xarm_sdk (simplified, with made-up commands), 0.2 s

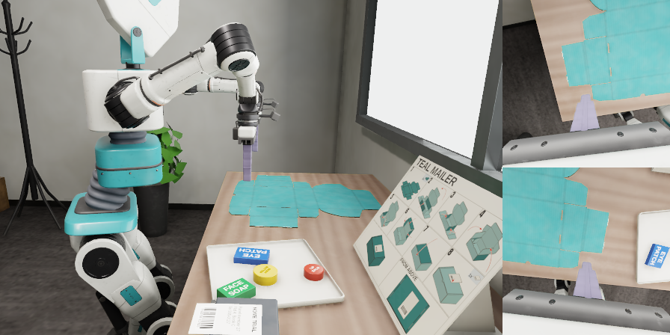R 393 -151 923, 0 -1 -100, -37 -93 1, 0. L 559 263 923, 0 0 -100, -37 -93 0, 0. Base. Camera 57 -1207 1249, 30 92 -26, 95 -31 1
right.set_servo_cartesian([392.9, -151.3, 923.3, 179.7, 0.0, -22.0])
right.set_gripper_position(0)
left.set_servo_cartesian([558.7, 263.5, 923.1, 179.9, 0.0, -21.7])
left.set_gripper_position(0)
base.move(0.0, 0.0, 0.0)

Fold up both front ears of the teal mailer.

right.set_servo_cartesian([389.4, -148.5, 902.3, 179.8, 0.0, -21.9])
right.set_gripper_position(1)
left.set_servo_cartesian([554.3, 265.9, 903.1, 179.9, 0.0, -21.7])
left.set_gripper_position(3)
base.move(-0.1, 0.0, 0.0)
